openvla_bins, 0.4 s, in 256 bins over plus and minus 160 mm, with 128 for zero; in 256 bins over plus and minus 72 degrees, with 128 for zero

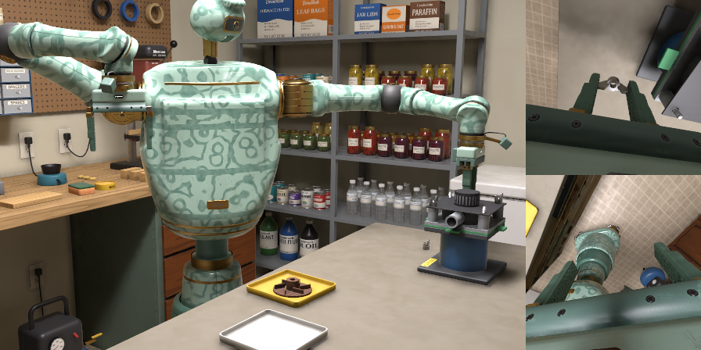R -313 -67 1297, 0 98 18, -98 4 -21, 110. L 559 41 1589, 0 99 17, -55 14 -82, 39. Base. Camera 493, 0 -98 -18

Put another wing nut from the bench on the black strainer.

128 128 128 128 128 128 255 116 91 61 128 116 126 78 128 128 128
